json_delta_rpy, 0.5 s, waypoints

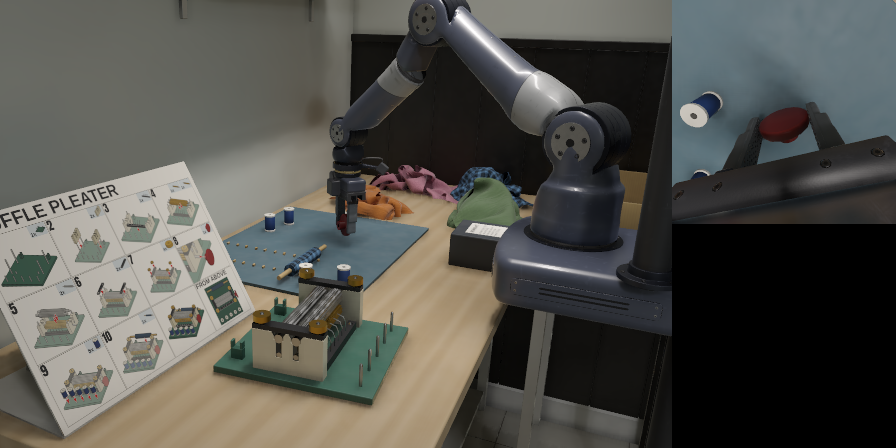R 577 -188 50, 1 0 -100, -75 66 -1, 52. Base. Camera 5 1119 510, 40 -87 -31, -91 -42 2

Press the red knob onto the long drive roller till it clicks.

{"arm": {"position": {"x": -74.0, "y": 160.0, "z": 32.7}, "rotation": {"roll": 0.3, "pitch": 0.4, "yaw": 21.9}, "grip": 0.39}, "base": {"forward": 0.1, "left": -0.1, "turn_left": 0.0}}
